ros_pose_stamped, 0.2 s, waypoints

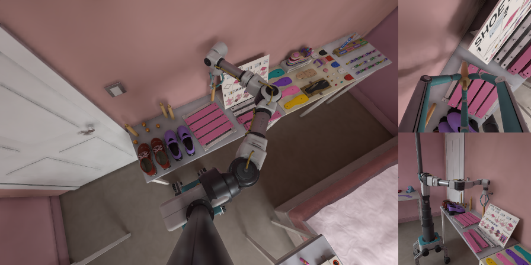R 632 -442 218, -1 1 -100, -100 -8 1, 20, tips 0 -15 198, 13 9 198, -15 8 199. Base. Camera 39 -35 1148, 32 -15 -93, -44 -90 0
pose: {position: {x: 0.6319, y: -0.4415, z: 0.2184}, orientation: {x: -0.734, y: 0.679, z: 0.010, w: 0.000}}
gripper: {position: 0.0198}
thumb: {thumb_x: 0.0000, thumb_y: -0.0153, thumb_z: 0.1978}
index: {index_x: 0.0133, index_y: 0.0090, index_z: 0.1980}
middle: {middle_x: -0.0153, middle_y: 0.0084, middle_z: 0.1987}
base: {forward: 0.0000, left: 0.0000, turn_left: 0.000}

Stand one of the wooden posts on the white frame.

pose: {position: {x: 0.6313, y: -0.4404, z: 0.2163}, orientation: {x: -0.734, y: 0.679, z: 0.024, w: 0.001}}
gripper: {position: 0.0207}
thumb: {thumb_x: 0.0000, thumb_y: 0.0089, thumb_z: 0.1884}
index: {index_x: -0.0185, index_y: -0.0065, index_z: 0.1830}
middle: {middle_x: 0.0174, middle_y: -0.0123, middle_z: 0.1823}
base: {forward: 0.0000, left: -0.0001, turn_left: 0.000}
